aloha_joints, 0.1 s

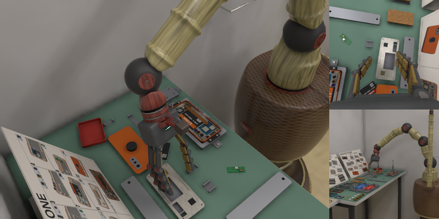R joints -5 19 23 85 30 57 60, 633 169 903, -4 42 -91, 96 28 9, 80. Torso joints 94. Base. Camera 843 512 1567, -33 -61 -72, -86 51 -4
[-0.086, 0.331, 0.407, 1.477, 0.525, 0.990, 1.048, 0.61, 0.094, 0.000, 0.000, 0.000]

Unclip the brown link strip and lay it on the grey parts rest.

[-0.107, 0.270, 0.405, 1.520, 0.345, 1.008, 0.958, 0.77, 0.094, 0.000, 0.000, 0.000]
